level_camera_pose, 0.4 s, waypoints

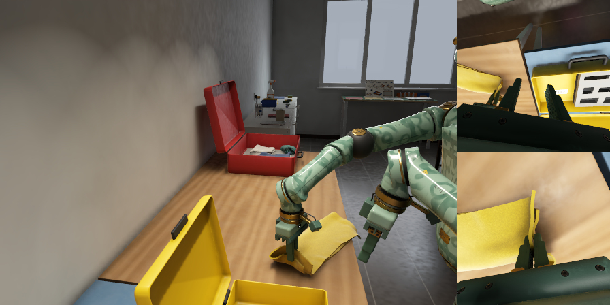R 182 574 955, 5 100 5, -61 6 -79, 5. L 302 417 714, -22 96 16, -56 1 -83, 43. Base. Camera 621, 0 26 97, 100 1 0
R546643489505600505439506421005 L576604428478596516444501417043 B500500500

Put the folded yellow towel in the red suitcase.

R545645488503600504438505422020 L576604429478596516444501417043
